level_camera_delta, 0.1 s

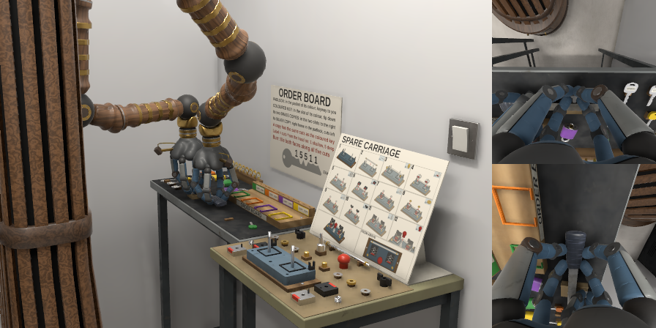R -103 573 1965, 4 100 4, -97 3 24, 36, tips 0 -30 176, 26 7 176, 4 25 176, -24 -7 175. L -193 563 2048, 2 100 -1, -95 2 30, 10, tips 0 10 179, 12 -1 179, 0 -20 180, -21 1 179. Base. Camera 598, 0 23 97, 100 0 0

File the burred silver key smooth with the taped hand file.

R512500476499500499485t501519489i482478489m481477486r519521489 L501501499501500501490t500486492i478501486m500522487r522499487 B500500500
